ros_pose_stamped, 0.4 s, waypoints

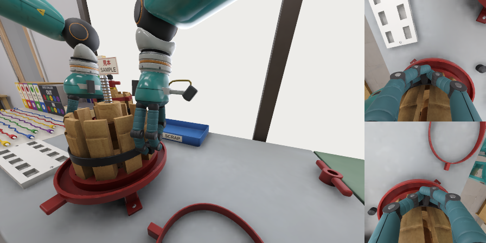R 289 276 117, -14 -3 -99, -82 -56 13, 0, tips 0 -10 145, 12 -3 142, -12 15 147. L 210 482 118, -13 -3 -99, 99 10 -14, 0, tips 0 9 145, 12 2 142, -12 -15 147. Base. Head 46 20. Camera 173 67 254, 66 67 -34, 72 -70 0
right_pose: {position: {x: 0.2889, y: 0.2759, z: 0.1171}, orientation: {x: 0.881, y: -0.467, z: -0.056, w: 0.045}}
right_gripper: {position: 0.0000}
right_thumb: {thumb_x: 0.0000, thumb_y: -0.0099, thumb_z: 0.1445}
right_index: {index_x: 0.0115, index_y: -0.0026, index_z: 0.1416}
right_middle: {middle_x: -0.0115, middle_y: 0.0147, middle_z: 0.1470}
left_pose: {position: {x: 0.2100, y: 0.4824, z: 0.1179}, orientation: {x: -0.667, y: -0.742, z: 0.057, w: 0.039}}
left_gripper: {position: 0.0000}
left_thumb: {thumb_x: 0.0000, thumb_y: 0.0094, thumb_z: 0.1449}
left_index: {index_x: 0.0115, index_y: 0.0024, index_z: 0.1420}
left_middle: {middle_x: -0.0115, middle_y: -0.0150, middle_z: 0.1475}
base: {forward: 0.0000, left: 0.0000, turn_left: 0.000}
head: {pan: 0.799, tilt: 0.342}

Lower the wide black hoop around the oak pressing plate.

right_pose: {position: {x: 0.2887, y: 0.2762, z: 0.1170}, orientation: {x: 0.880, y: -0.470, z: -0.054, w: 0.047}}
right_gripper: {position: 0.0218}
right_thumb: {thumb_x: 0.0000, thumb_y: -0.0200, thumb_z: 0.1451}
right_index: {index_x: 0.0115, index_y: 0.0166, index_z: 0.1451}
right_middle: {middle_x: -0.0115, middle_y: 0.0223, middle_z: 0.1468}
left_pose: {position: {x: 0.2101, y: 0.4825, z: 0.1180}, orientation: {x: -0.668, y: -0.742, z: 0.056, w: 0.037}}
left_gripper: {position: 0.0222}
left_thumb: {thumb_x: 0.0000, thumb_y: 0.0202, thumb_z: 0.1454}
left_index: {index_x: 0.0115, index_y: -0.0166, index_z: 0.1455}
left_middle: {middle_x: -0.0115, middle_y: -0.0227, middle_z: 0.1467}
